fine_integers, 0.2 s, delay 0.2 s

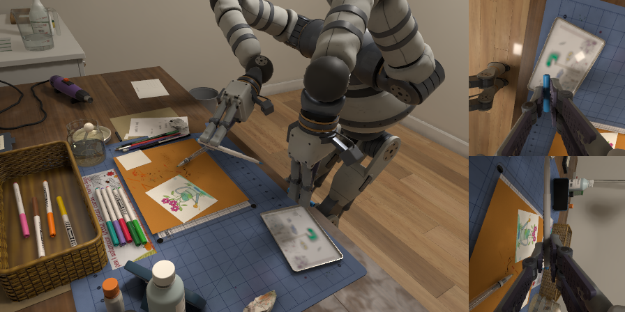R 542 112 108, 78 46 -42, 37 20 91, 8. L 453 314 79, -3 -1 -100, 97 24 -3, 9. Camera 844 672 497, -45 -70 -56, -86 51 6
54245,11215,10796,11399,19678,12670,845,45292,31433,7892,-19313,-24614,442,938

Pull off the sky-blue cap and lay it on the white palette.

54251,11220,10804,11397,19667,12674,0,45121,32475,4046,-20548,-23733,-79,0
